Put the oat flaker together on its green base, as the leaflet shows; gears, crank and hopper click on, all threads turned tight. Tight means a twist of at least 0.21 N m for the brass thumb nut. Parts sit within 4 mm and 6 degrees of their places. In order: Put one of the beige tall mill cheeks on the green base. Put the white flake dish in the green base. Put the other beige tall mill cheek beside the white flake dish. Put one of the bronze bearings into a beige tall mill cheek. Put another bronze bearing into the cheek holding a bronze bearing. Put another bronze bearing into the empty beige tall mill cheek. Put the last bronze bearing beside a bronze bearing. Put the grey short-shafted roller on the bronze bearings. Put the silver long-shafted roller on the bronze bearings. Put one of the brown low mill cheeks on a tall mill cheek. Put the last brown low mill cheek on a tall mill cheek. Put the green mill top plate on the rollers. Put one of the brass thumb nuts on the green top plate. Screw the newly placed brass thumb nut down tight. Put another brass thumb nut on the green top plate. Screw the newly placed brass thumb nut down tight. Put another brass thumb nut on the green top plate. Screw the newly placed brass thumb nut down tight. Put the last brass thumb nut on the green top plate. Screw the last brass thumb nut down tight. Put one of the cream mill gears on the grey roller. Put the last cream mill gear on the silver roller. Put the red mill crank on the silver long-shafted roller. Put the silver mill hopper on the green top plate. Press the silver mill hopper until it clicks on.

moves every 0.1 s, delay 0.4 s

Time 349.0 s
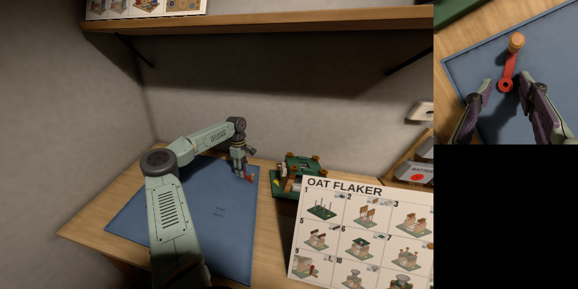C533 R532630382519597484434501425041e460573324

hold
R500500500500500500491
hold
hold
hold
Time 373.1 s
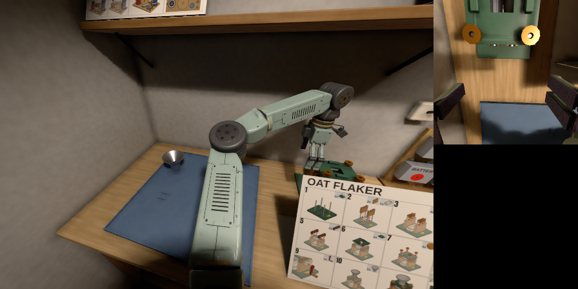C533 R583592363501600500475501403120e499554329

R444501512499499501500
R445501512
R445502512
R446502511500499500500e464497484
R446503512500498500500e466491481
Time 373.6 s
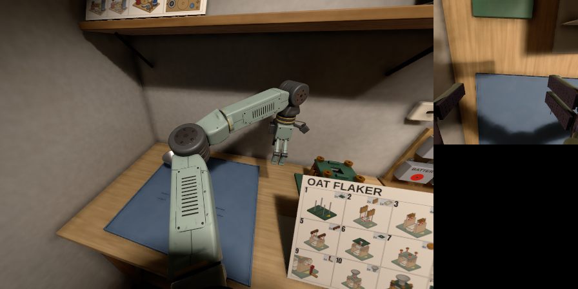C533 R557592368501600501476501403120e480556327

R447502512
R446503512
R446504512
R445504512500499501500
R445504512
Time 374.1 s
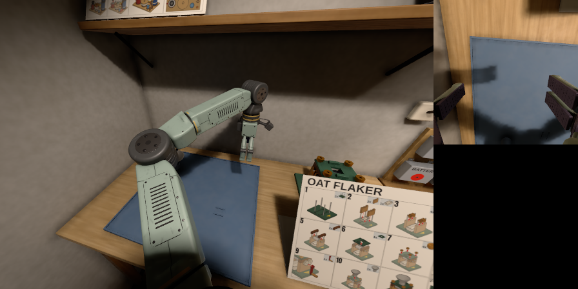C533 R528593374501600500478500402120e460555320

R445505512500499500500
R447506512500499500500
R446506511500499501500
R446507511500499501500
R445508512
